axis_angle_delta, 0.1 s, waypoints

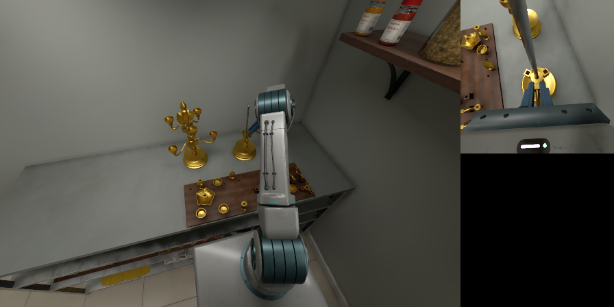R 666 -154 171, 9 57 -82, 99 -17 -1, 11. Base. Camera 0 131 784, 65 -16 -75, -24 -97 0

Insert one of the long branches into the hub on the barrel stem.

position: 0.0 -0.1 -0.3; rotation: -0.59 -0.16 0.79 0.2; gripper: 0.0
base: 0.0 0.0 0.0
